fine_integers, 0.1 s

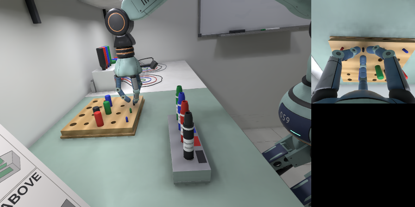R 594 -39 54, -1 0 -100, 50 87 0, 18, tips 0 -16 147, 16 9 146, -15 9 147. Base. Camera 475 514 277, 6 -91 -41, -100 -3 -9
59379,-3925,5446,-8127,-30242,0,1810,0,-1575,14686,1551,928,14645,-1509,850,14676,0,0,0

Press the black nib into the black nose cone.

59324,-3883,4760,-8131,-30265,-5,810,0,-1012,14687,1145,621,14647,-998,546,14678,-24,-6,1
